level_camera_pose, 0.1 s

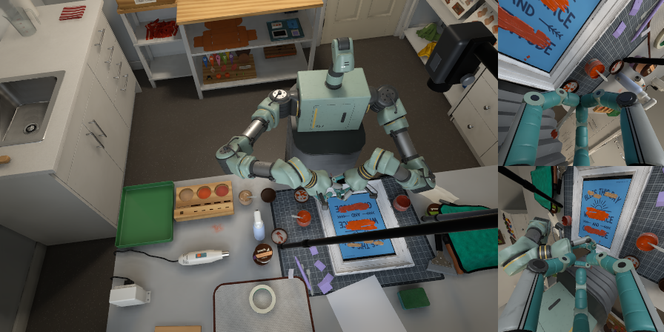R 233 952 492, 63 77 15, -76 56 34, 19, tips 0 -18 147, 15 9 146, -15 9 146. L 290 1114 557, -51 86 -10, -17 -21 -96, 3, tips 0 9 132, 9 -6 133, -8 -3 130. Base. Camera 1280, -6 84 53, 100 7 0
R558738373563577515424556534019t500500500i500500500m500500500 L572779389449586490483479404003t500500500i500500500m500500500 B500500500

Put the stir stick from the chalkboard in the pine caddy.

R558738373563577515424556534020 L574774386441580489523503403000t500498498i495503496m503500499
